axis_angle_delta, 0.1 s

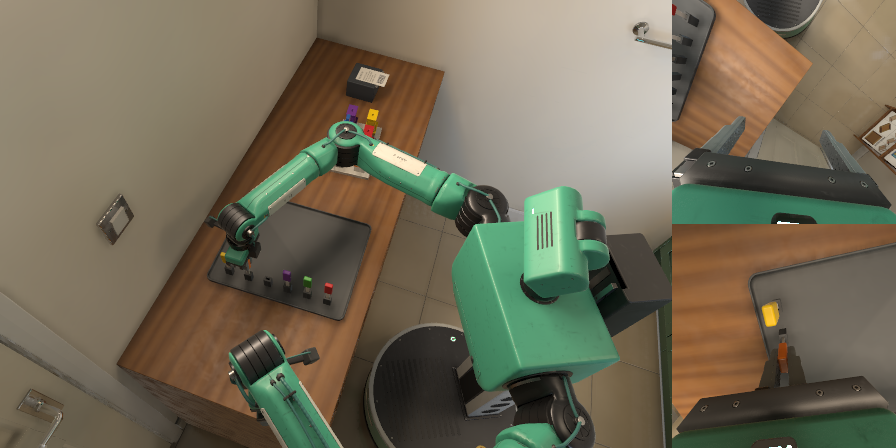R 674 -267 919, 0 0 -100, -40 -92 0, 11. L 618 118 1092, 0 0 -100, 0 100 0, 110. Base. Camera 558 349 2052, -11 -54 -84, -99 11 6

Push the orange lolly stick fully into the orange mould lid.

right position: 0.0 0.0 2.0; rotation: 0.47 -0.88 0.06 0.1; gripper: 0.0
left position: 0.0 0.0 0.0
base: 0.0 0.0 0.0
